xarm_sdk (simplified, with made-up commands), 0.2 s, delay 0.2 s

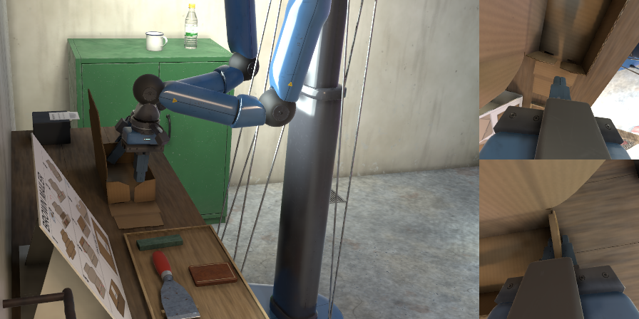R 446 -205 23, 59 -14 -80, -17 -99 5, 14. L 467 99 89, 9 -4 -100, -100 4 -9, 0. Base. Camera 944 1461 708, -45 -81 -37, -88 47 6
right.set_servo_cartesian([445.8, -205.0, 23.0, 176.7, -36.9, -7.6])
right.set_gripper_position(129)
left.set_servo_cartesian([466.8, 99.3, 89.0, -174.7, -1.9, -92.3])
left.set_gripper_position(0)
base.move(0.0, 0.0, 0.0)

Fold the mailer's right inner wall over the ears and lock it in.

right.set_servo_cartesian([445.5, -208.9, 20.3, 174.7, -37.7, -6.5])
right.set_gripper_position(43)
left.set_servo_cartesian([473.4, 160.0, 78.5, -173.6, -4.1, -60.9])
base.move(0.1, 0.0, 0.0)
